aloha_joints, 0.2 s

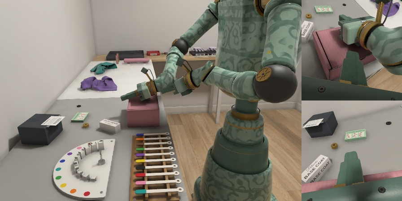R joints 51 9 -93 74 -6 -78 -53, 570 -7 96, 95 4 -31, 4 -100 -1, 0. L joints 33 49 -78 128 -4 -52 -98, 392 73 153, 71 -53 -46, -59 -81 2, 0. Torso joints 392. Base. Camera 479 971 468, -3 -93 -37, -100 4 -2
[0.577, 0.849, -1.367, 2.232, -0.068, -0.915, -1.718, 0.00, 0.893, 0.161, -1.631, 1.288, -0.112, -1.369, -0.926, 0.00, 0.392, 0.000, 0.000, 0.000]

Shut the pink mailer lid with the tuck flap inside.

[0.579, 0.849, -1.367, 2.231, -0.065, -0.913, -1.719, 0.03, 0.885, 0.151, -1.640, 1.260, -0.147, -1.365, -0.896, 0.02, 0.391, 0.000, 0.000, 0.000]
